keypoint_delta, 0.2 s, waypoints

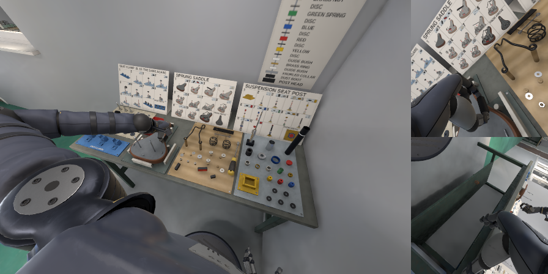R 233 745 -11, 52 30 80, -86 22 47, 96, tips 15 -12 123, 21 106 124, 4 106 125, -13 107 122, -28 104 102. L -214 548 478, -10 99 2, -32 -1 -95, 20, tips 14 -22 124, 15 -71 125, 6 -45 63, -10 -43 56, -22 -42 51. Head 32 49. Camera 1447, 0 75 66, 100 0 0

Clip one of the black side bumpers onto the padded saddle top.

R500500500t500500500r500500500 L460479526503500515493500485t504464486i506536485m500500500r500500500l501500501
